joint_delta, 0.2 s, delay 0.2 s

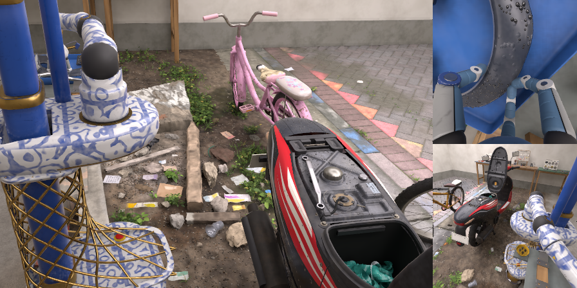R joints -83 86 73 39 -81 74 -138, -58 681 29, 3 18 -98, -18 -96 -19, 39, tips 0 -43 147, 7 18 139, -6 19 139. Torso joints 476. Base. Camera -37 -1244 705, 31 82 -49, 94 -33 3

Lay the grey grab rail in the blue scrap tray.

R508497495520492486514485t500540483i492475490m510476488 B500500500
